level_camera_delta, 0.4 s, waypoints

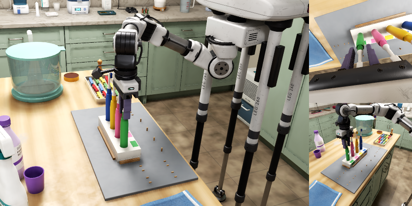R -62 518 942, 1 100 0, -37 1 93, 32. Camera 692, 3 45 89, 100 -6 0

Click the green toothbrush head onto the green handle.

R567463528
